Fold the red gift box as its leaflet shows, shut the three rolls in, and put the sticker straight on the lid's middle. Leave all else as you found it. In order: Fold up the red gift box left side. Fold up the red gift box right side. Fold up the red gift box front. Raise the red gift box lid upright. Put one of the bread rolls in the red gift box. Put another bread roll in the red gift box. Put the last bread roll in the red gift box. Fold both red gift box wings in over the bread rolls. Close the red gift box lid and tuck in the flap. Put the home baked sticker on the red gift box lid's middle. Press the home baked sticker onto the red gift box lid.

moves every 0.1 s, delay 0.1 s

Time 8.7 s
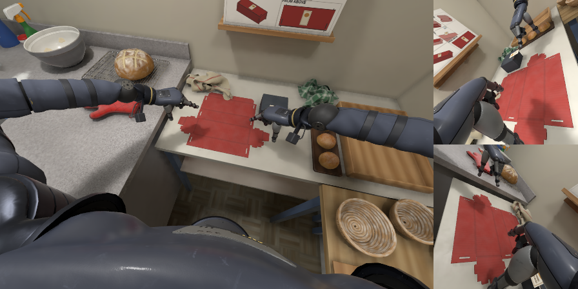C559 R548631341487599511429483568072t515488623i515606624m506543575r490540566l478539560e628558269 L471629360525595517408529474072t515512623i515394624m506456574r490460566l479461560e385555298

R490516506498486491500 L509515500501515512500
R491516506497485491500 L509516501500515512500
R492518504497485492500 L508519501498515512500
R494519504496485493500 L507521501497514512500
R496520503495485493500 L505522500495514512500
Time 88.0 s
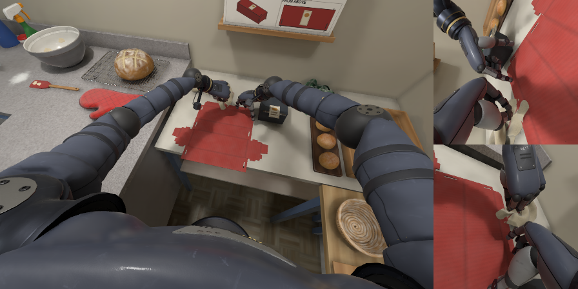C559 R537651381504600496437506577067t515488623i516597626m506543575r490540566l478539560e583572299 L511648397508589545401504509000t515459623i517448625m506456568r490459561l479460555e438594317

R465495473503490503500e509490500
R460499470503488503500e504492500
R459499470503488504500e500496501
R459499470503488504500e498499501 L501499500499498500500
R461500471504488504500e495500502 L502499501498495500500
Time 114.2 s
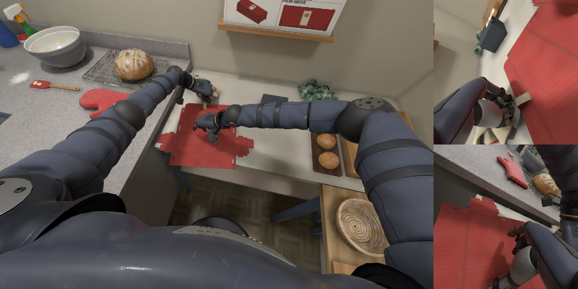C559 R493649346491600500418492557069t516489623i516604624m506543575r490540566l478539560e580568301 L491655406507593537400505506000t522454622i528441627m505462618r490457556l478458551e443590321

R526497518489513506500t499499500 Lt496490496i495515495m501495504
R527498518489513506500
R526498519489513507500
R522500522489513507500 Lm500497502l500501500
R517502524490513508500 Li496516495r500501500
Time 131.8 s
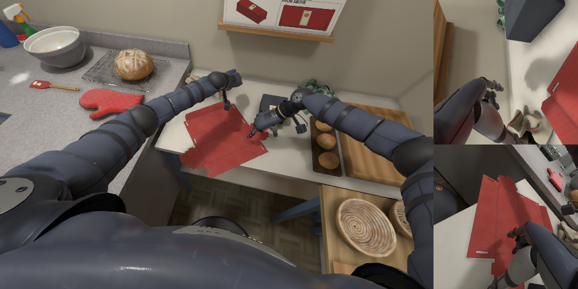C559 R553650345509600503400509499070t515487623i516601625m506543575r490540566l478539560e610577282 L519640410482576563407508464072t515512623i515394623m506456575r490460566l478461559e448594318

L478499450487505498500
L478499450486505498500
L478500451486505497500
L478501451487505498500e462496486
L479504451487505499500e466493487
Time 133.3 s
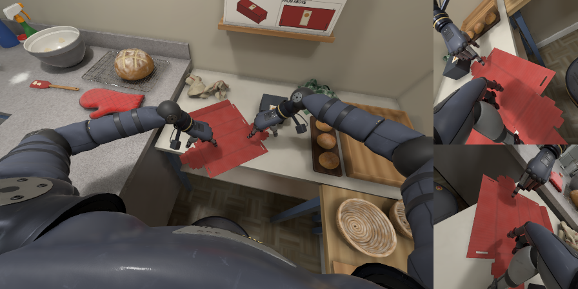C559 R553650345509600503400509499070t515487623i516601625m506543575r490540566l478539560e610577282 L488650331490599502401490493072t515512623i515394623m506456575r490460566l478461559e398591297

L500500499499500500500
hold
hold
hold
hold
hold
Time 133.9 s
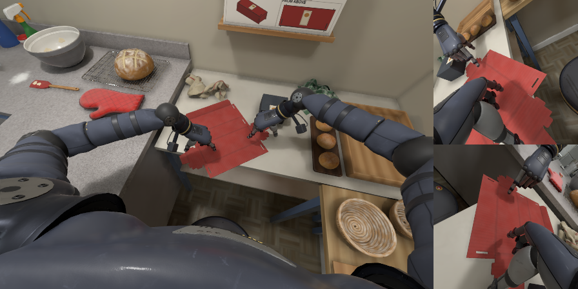C559 R553650345509600503400509499070t515487623i516601625m506543575r490540566l478539560e610577282 L488650329490599500401490494072t515512623i515394623m506456575r490460566l478461559e397591296

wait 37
R500506499499500500500 L500506500
R500512498 L500512499
R500513497499500499500 L501513499
R500511498499500499500 L501510499
R500510499 L500509499
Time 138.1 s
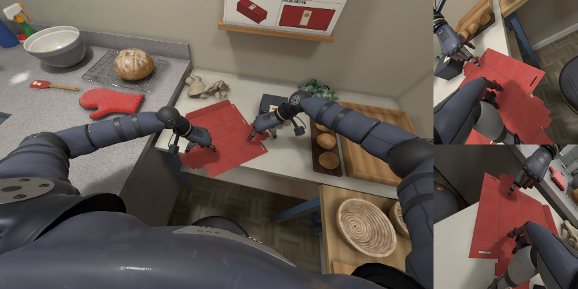C559 R553653345509600502400509499070t515487623i516601625m506543575r490540566l478539560e609579282 L488654329490599499401490494072t515512623i515394623m506456575r490460566l478461559e398593296

R499508499 L498508500
R496504494500502500500 L494504503500502501500
R493503488500503500500i500505498 L488504506499504501500i500500501
R491503485500504500500i500507498 L485503508499505501500
R490503484499504500500i501508497e508496495 L484502508500505501500i499506502
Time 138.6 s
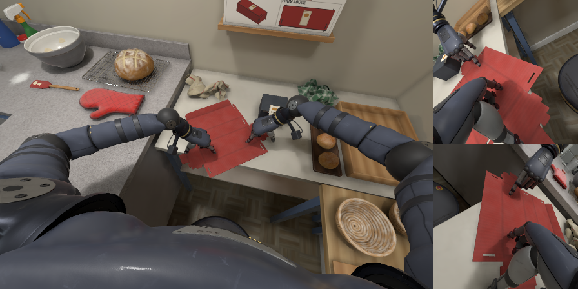C559 R551656343509600501400509502069t515487623i514601625m506543575r490540566l478539560e610581282 L486657330491600499401490497074t515512623i516390622m506456575r490460566l478461559e398593296

R489502484499504499500i502508497e507496495 L484502508500505501500
R489502484499504499500e506497496 L485502509500505502500i498507502
R488502484499504500500 L486502509500505502500
R489502485500504500500i502505498 L486502509500505501500i498508502
R489502485500505499500 L487502510500505501500
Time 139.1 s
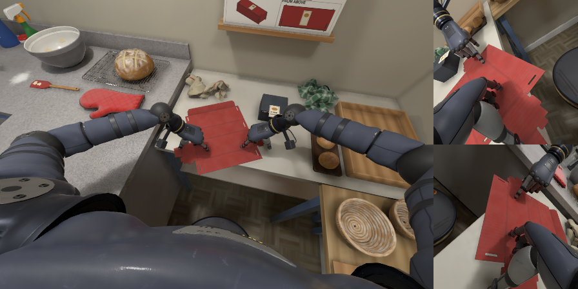C559 R546656335509600500401509510072t515487623i514605624m506543575r490540566l478539560e613579279 L479656333491600500401491507073t515512623i516392622m506456575r490460566l478461559e396590295

R490501485499504499500i503504498 L488502510501505502500i499509503
R490501486499504500500 L490503510501505502500i499511503
R491501487499504500500 L492503511500506502500i500512503
R493502488500505499500 L494503512500506502500
R494502489500505499500i501503499 L496504512500506502500i500512503
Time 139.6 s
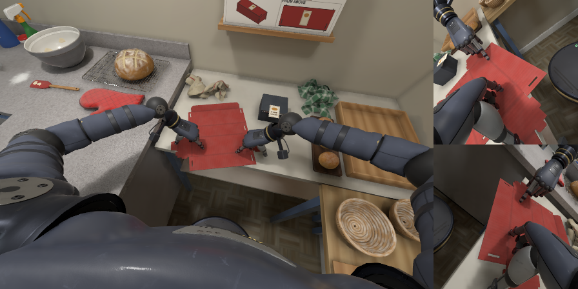C559 R540656327508600499402508518072t515487623i516606623m506543575r490540566l478539560e616579277 L475656338492600502402491517071t515512623i515396624m506456575r490460566l478461559e396589297

R494501489499505499500 L497504512500506502500
R494502490499505500500 L497504512500505503500i499512503
R497502494 L497504509501503503500
R499501498i502500500 Li498511502
R501501502500498499500 L497505500501498502500i498510502
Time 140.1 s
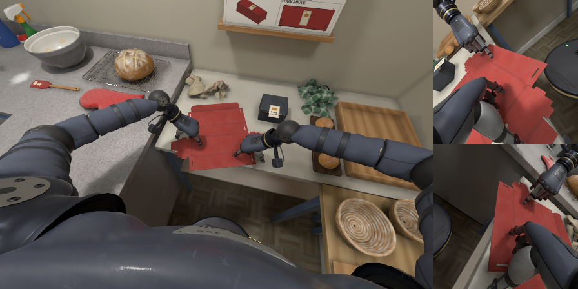C559 R538657322508600498404508527073t515487623i515608623m506543575r490540566l478539560e617579275 L474656343492600502404492527070t515512623i516399625m506456575r490460566l478461559e400590300

R501501505500496499500i501499500 L497505498500496502500
Re498496504 L496505499500496502500
Ri500499500
L498504501501499503500i500508501
L498504501
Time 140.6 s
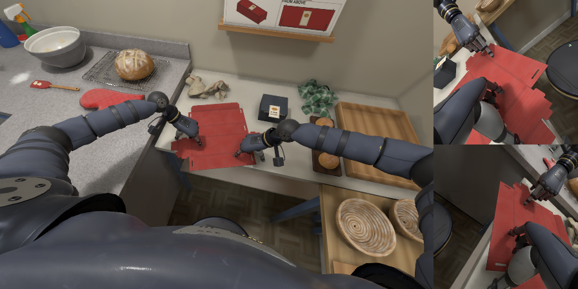C559 R538657323508600499403508524072t515487623i517606624m506543575r490540566l478539560e617578276 L474656342492600502403492524069t515512623i515400625m506456575r490460566l478461559e399590299

Ri499500499
L497505502i500508502
Li500509502
Ri499501499
Li500510502
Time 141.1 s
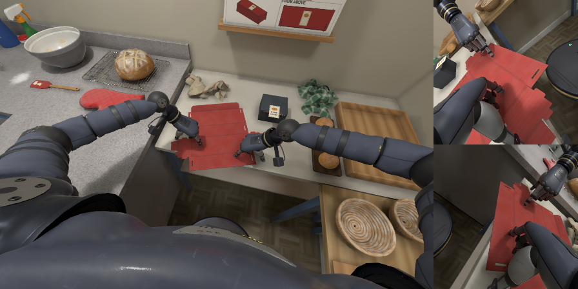C559 R538657323508600499403508523072t515487623i516606624m506543575r490540566l478539560e617578276 L474656342492600502403492524069t515512623i515400625m506456575r490460566l478461559e399590299

Ri499502498
Li500510502
Ri499503498
Ri499503498
Ri499503498
Ri499503498
Ri499503498
R501501502i499503498
Ri499503498
Ri499503498
Ri499503498
hold
hold
hold
hold
Ri499504498
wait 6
Ri500503498
Li500510502
Ri500503498
hold
Li500509502
hold
hold
hold
Ri499503498 Li500508501
hold
Ri499503498
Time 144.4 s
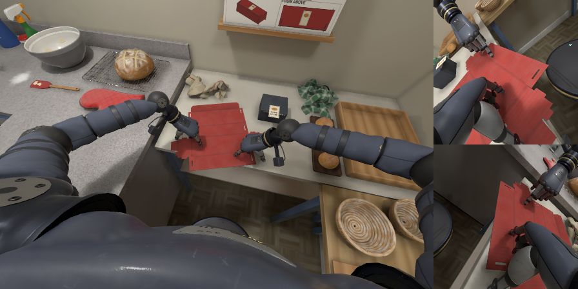C559 R538657323509600499403509523073t515487623i515608623m506543575r490540566l478539560e617578276 L474656342492600502403492524069t515512623i515400625m506456575r490460566l478461559e398590299

Li500511503
hold
Li500509502
Li500507501
Ri500503498 Li500504500
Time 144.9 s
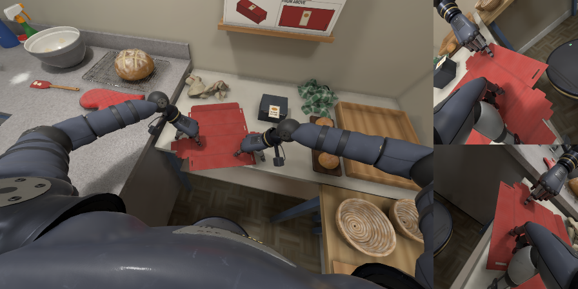C559 R538657323509600499403509523073t515487623i515608623m506543575r490540566l478539560e617578276 L474656342492600502403491523068t515512623i515403626m506456575r490460566l478461559e398590299

Li500501500
Li500499499
R500498501 L496502501i500498499
R501494502499499499500 L497497500500499502500i500497499
R502491505500497500500i500502498 L498494497500497502500i500496498
R504492509500494500500i500499500 L499493492500494501500i500493498
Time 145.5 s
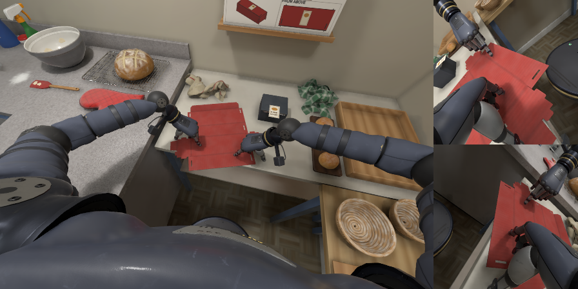C559 R539655323509600498403509523073t515487623i515607623m506543575r490540566l478539560e617577276 L474656342491600502403491523068t515512623i515403626m506456575r490460566l478461559e398589299

R507495514500490500500 L498495487500490501500i500491497
R509498519500487500500 L499497483500486501500
R509500521500485500500i500503499 L499500481500485500500
R509502520500486499500 L499502481500486500500
R508503517500488499500 L500504484500488500500
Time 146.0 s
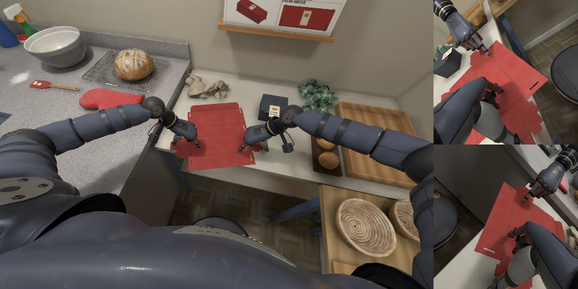C559 R542653331509600500400509504070t515487623i515602625m506543575r490540566l478539560e614577279 L473654335489599500401489503070t515512623i515399625m506456575r490460566l478461559e392587293

R505505512500491500500 L501505488500491500500
R503508508500494500500 L501507492500495500500
R502510503 L500509496500498500500
R500508497501502500500 L498508502500502500500i500495498e501499502
R497505490501507500500 L496507507500507500500i500494498
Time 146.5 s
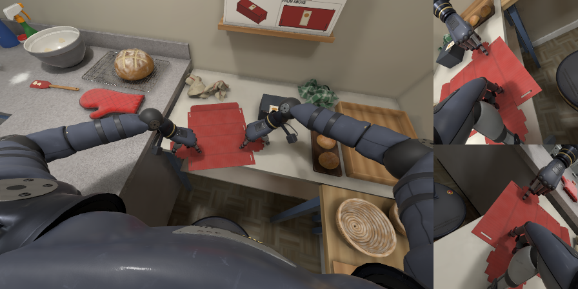C559 R545656337510600501401510489071t515487623i515605624m506543575r490540566l478539560e608580283 L473656329490599499401490489070t515512623i515399625m506456575r490460566l478461559e389586290

R496504485500510500500e512497492 L495506511500510501500i500493498
R496504483499511500500i502503499e512495493 L495506513500511502500
R496504483499511499500e511496492 L495505514500511502500i498496498
R495504483499511499500i504503499e510497492 L496505514500510502500
R494504482499511499500 L496504514500510502500i496502500
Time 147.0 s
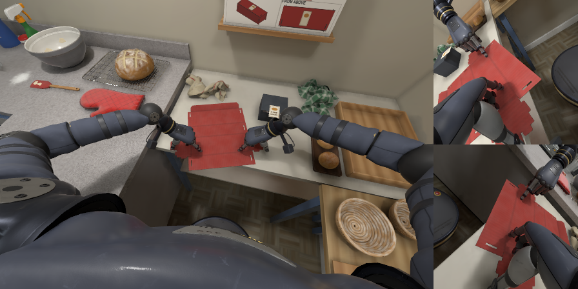C559 R543657331509600501401509506071t515487623i513604624m506543575r490540566l478539560e614579279 L471657334491600501401491506074t515512623i518390622m506456575r490460566l478461559e391586293

R494504482499510499500 L496503515500511502500i496504501
R493504482499511499500i505504499 L497503516500511502500i496507502
R492504482498511499500 L498503516501511502500i497508503
R494504485498508499500i505505499 L498503512501509502500i497510503
R497504492499504499500 L498503507i497510504
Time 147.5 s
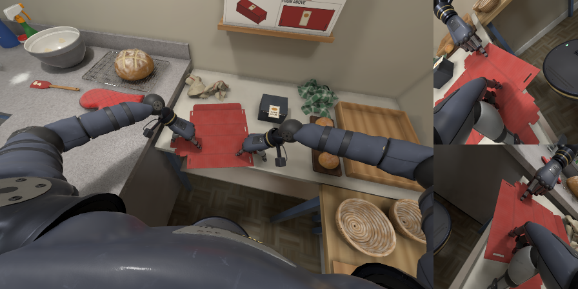C559 R540657323508600499404508527072t515487623i515605624m506543575r490540566l478539560e618577275 L470657340492600502404491527075t515512623i515388621m506456575r490460566l478461559e396588298

R500504498499499499500 L498503502501498502500i498512504
R502503505499494499500 L498503496501494502500i498512504
R502503506499493499500i503500500 L497504495500493502500i498512504
R501503504 L497504498i499512504
Ri500499500 Li501512504
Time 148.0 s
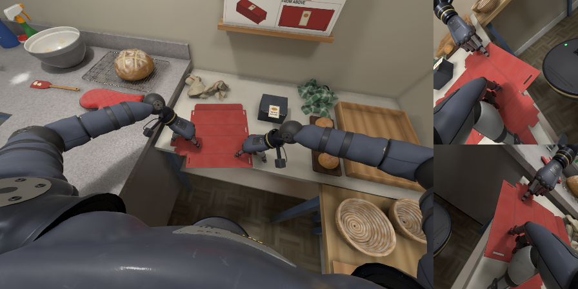C559 R540657323508600499403508525073t515487623i518608623m506543575r490540566l478539560e618577275 L470657340492600502403491525073t515512623i513392622m506456575r490460566l478461559e395588297

R501503500499499498500
Ri499500500 Li502511503
Ri499500500 Li502511503
R501500500i498499500
R501495500e500494503 L496504501i502512504
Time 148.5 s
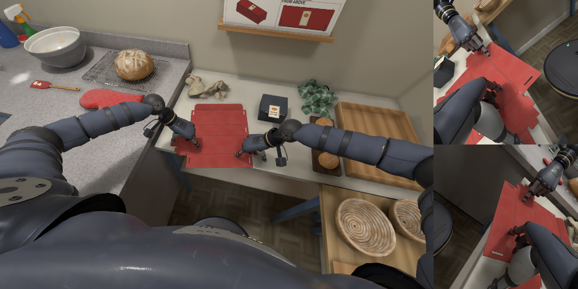C559 R540657323508600499403508523073t515487623i517607623m506543575r490540566l478539560e618577276 L471657340492600502403492523073t515512623i513393623m506456575r490460566l478461559e395588297

R500491504i498498500e500492504 L496503501
R498490509500500501500e499494504 L497502500i502512503
R496492516500500502500 Li502511503
R495496522501499503500
R495498528501498504500 Li502508502
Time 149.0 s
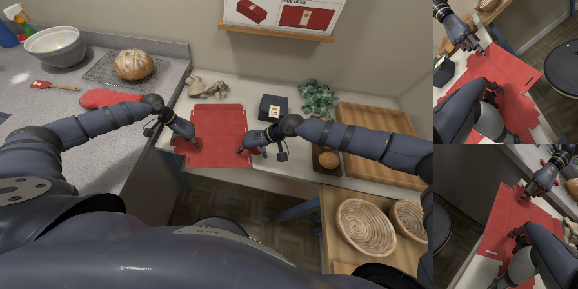C559 R539653326507600499403508523070t515487623i515601625m506543575r490540566l478539560e617575277 L470656340492600502403492523070t515512623i515399625m506456575r490460566l478461559e395587297

R494500530501498505500
R494500531501499504500 L497504500
R494500531501499504500 L497504500
R494500531501498504500 Li502509502
R494500531501498505500
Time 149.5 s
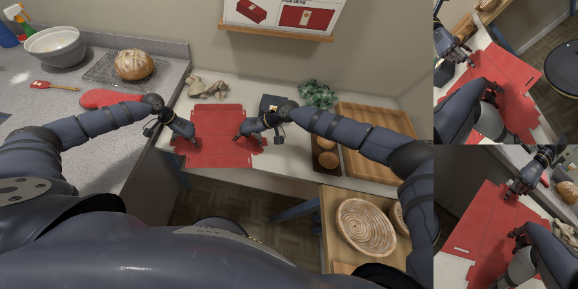C559 R536652342500600500402500520069t515487623i515601625m506543575r490540566l478539560e609580283 L470656340492600502403491523070t515512623i515399625m506456575r490460566l478461559e395587297

R495501530501499504500
R495501529501499504500e476504513 Li501510502
R496502524502499503500 Li501511502
R497504518502499502500
R498508510
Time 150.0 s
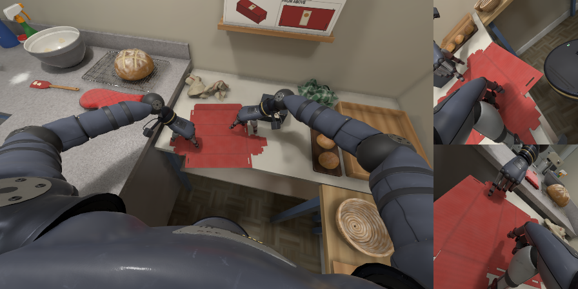C559 R533653357492600502402491517069t515487623i515601625m506543575r490540566l478539560e596584289 L470656340492600502403492523069t515512623i516400625m506456575r490460566l478461559e395587297

R498510504500500501500 Li501510502
R500508498
R501504492 Li500510502
R502501488
R502501486 Li500509502
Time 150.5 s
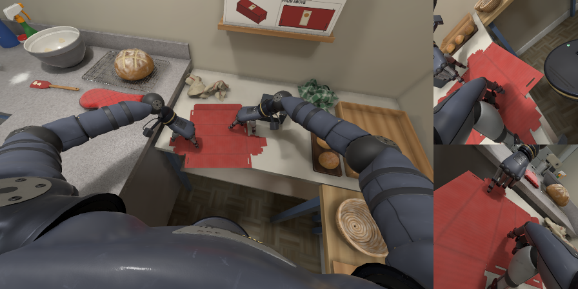C559 R533656358490599502402490517069t515487623i515601625m506543575r490540566l478539560e594586289 L471656340492600502403492523069t515512623i516402626m506456575r490460566l478461559e395587297

R502501486
R503501487 Li501507501
R503501487 Li501506501
R503502486 Li501505501
R502501486t502500500
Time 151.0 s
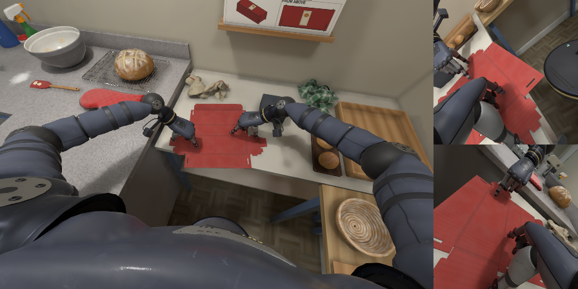C559 R534656351490600503402490517069t514488623i515601625m506543575r490540566l478539560e601586285 L470656340492600502403492523068t515512623i516402626m506456575r490460566l478461559e395587297

R501501486e511496494 Li500505501
R501501486
R502501487t503501500
R501501489
hold
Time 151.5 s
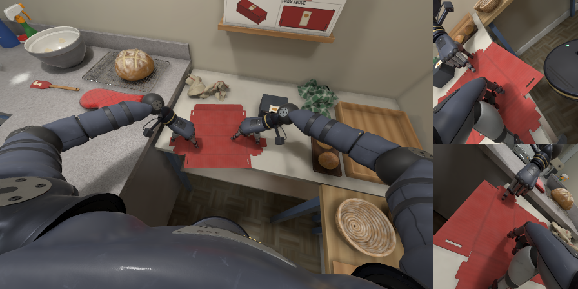C559 R535656343491600503402490517069t514488623i515601625m506543575r490540566l478539560e607585281 L470656340492600502403492523069t515512623i515402626m506456575r490460566l478461559e395588297

hold
Rt502500500
Rt502501500
hold
Rt504502500
Rt503504501
hold
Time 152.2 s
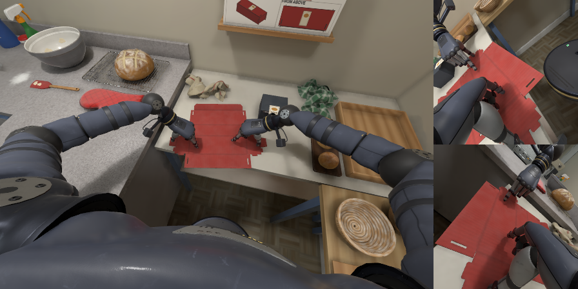C559 R536656342491600502402490517068t516489622i515601625m506543575r490540566l478539560e608585280 L470656340492600502403492523068t515512623i515402626m506456575r490460566l478461559e395588297

Rt502504502
hold
Rt501503501
Rt500502500
hold
hold
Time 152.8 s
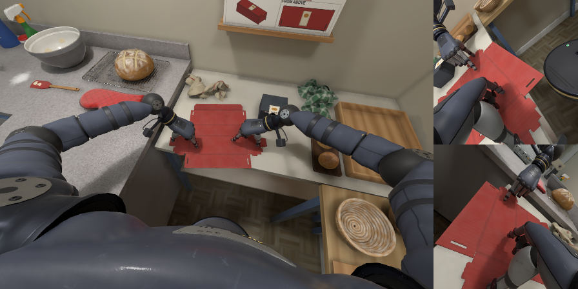C559 R536656342491600502402490517067t517490623i515601625m506543575r490540566l478539560e608585280 L470656340492600502403492523068t515512623i515402626m506456575r490460566l478461559e395588297

hold
Rt499502500
hold
hold
Rt499503500
hold
hold
Li500505501
hold
hold
hold
Li501505501
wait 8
Li500506501
hold
hold
hold
Rt500501501
Li501507501
Li501507502
hold
Rt500501500
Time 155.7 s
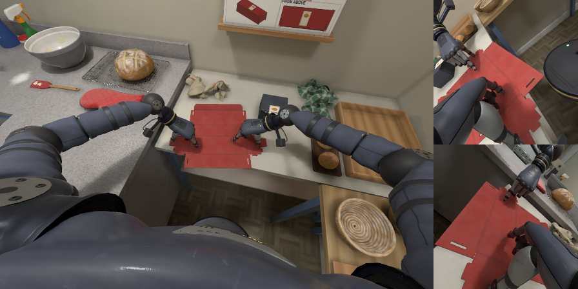C559 R535656342491600502402490517066t516491623i515601625m506543575r490540566l478539560e608585280 L470656340492600502403492523069t515512623i515402625m506456575r490460566l478461559e395588297

hold
Rt500500499 Li500506501
Rt500501500 Li500505501
hold
Rt501501500 Li501504501
hold
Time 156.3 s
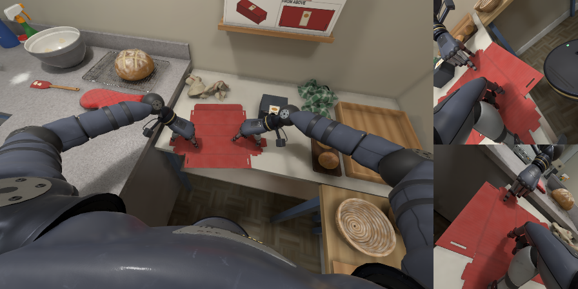C559 R536656342491600502402490517066t516491623i515601625m506543575r490540566l478539560e608585280 L470656340492600502403492523068t515512623i515402626m506456575r490460566l478461559e395588297

R500498501 Li501504500
R498490500t501501500 L498504500i500503500
R497482502500501500500t499498501i500504499 Li500504501
R497481504500503500500t498497501 L498503500i500504501
R498485507499507499500t498497500
R498491511499511499500
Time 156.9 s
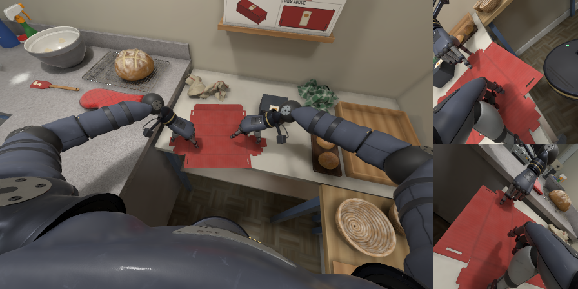C559 R535650342491600502402490519069t516489623i515604624m506543575r490540566l478539560e610582281 L470656340491600502403491523069t515512623i515401625m506456575r490460566l478461559e395587297

R497495515499514499500 Li501505501
R496497517498517499500e497489508
R496498518498518499500e495487510 Li501506501
R496498518498518498500
R495498519498518498500
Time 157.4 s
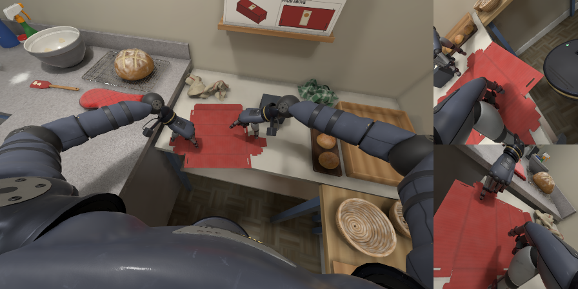C559 R533647350493600501411493544071t515488623i515605624m506543575r490540566l478539560e609577284 L470656340491600502403491523069t515512623i515401625m506456575r490460566l478461559e395587297

R495499519499518498500 Li500507502
R494499519499518498500
R494499520498519498500 Li500507502
R494499521498519499500 Li500508501
R493498521498519499500 Li501507501
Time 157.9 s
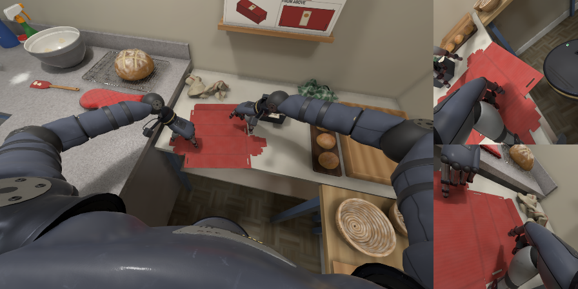C559 R531646360497600499430498571071t515488623i515605624m506543575r490540566l478539560e602572290 L470656340491600502403491523068t515512623i515402626m506456575r490460566l478461559e395587297

R493498521498519498500e480496512 Li501506501
R492498522499518498500e478496512 Li501508502
R492499522499518498500
R492499523498518498500
R492499524498518498500 Li500506501
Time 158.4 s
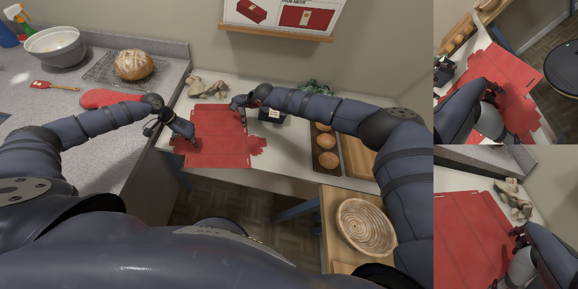C559 R527645371499600497458502591071t515488623i515605624m506543575r490540566l478539560e591571296 L470656340491600502403491523068t515512623i515402626m506456575r490460566l478461559e395587297

R493500526499516498500 Li500505501
R494503526499512499500 Li500504500
R496505525500508499500
R498508521500504499500 Li501504501
R499511515 Li501507502
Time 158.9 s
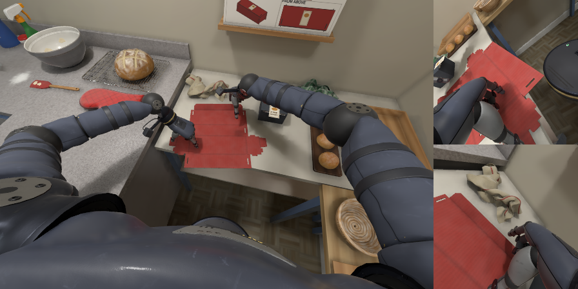C559 R524646384500600494482506598071t515488623i515605624m506543575r490540566l478539560e574573301 L470656340491600502403491523069t515512623i515401625m506456575r490460566l478461559e395587297

R500514509
R500515504 Li501506501
R501513499 Li500505501
R503508492500501500500e513508495
R507503487e525507495 Li500504501
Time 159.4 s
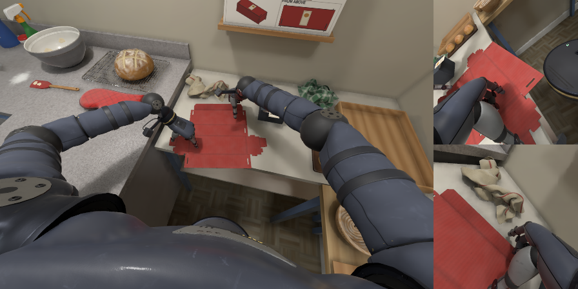C559 R524653388500600494483506598071t515488623i515605624m506543575r490540566l478539560e564578300 L470656340491600502403491523068t515512623i516402626m506456575r490460566l478461559e395587297

R510500487500502500500e527506494 Li500506501
R512500488500502500500e525503495 Li501505501
R513500489500502501500
R513501489500502500500 Li500506501
R513501489500502500500
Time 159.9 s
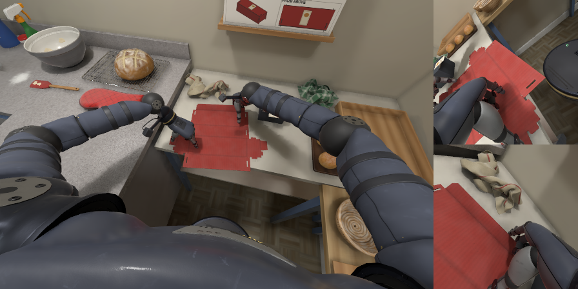C559 R529653382500600494487506599072t515488623i515607623m506543575r490540566l478539560e578580298 L470656340491600502403491523068t515512623i516402626m506456575r490460566l478461559e395587297

R513501488499502500500
R513501488499502500500i500498501
R511501490i500497501 Li499505501
R506501494500501500500
hold
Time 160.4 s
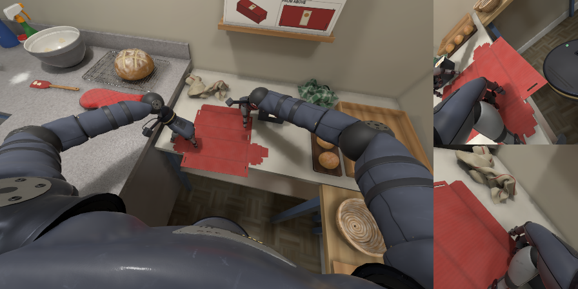C559 R536653376500600494490506599072t515488623i515607623m506543575r490540566l478539560e588580295 L470656340491600502403491524067t515512623i516404626m506456575r490460566l478461559e395587297

hold
R499501500499500500500 Li499503501
hold
Li499501500
Li499499499
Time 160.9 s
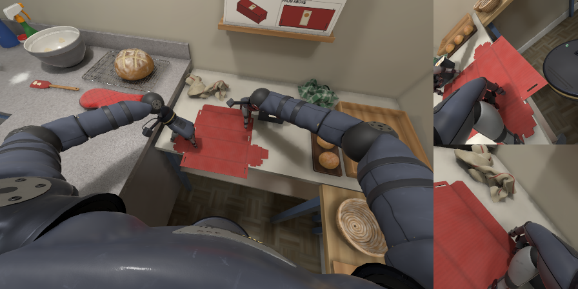C559 R536653375500600494491506599071t515488623i515605624m506543575r490540566l478539560e589580294 L470656339491600501403491524067t515512623i516404627m506456575r490460566l478461559e395587297

Ri501499500 Li499498499
Li499498499
Li499500500
R500501500
Ri501500500
Ri502500500 Li498500500
Li498499499
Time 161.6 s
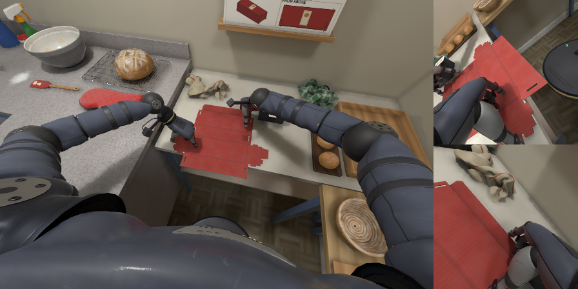C559 R536653375500600494491505599071t515488623i515605624m506543575r490540566l478539560e589580294 L470656340491600501403491524068t515512623i516403626m506456575r490460566l478461559e395587297

Li498498499
hold
Li499500500
Ri501501500
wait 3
Ri500499500
hold
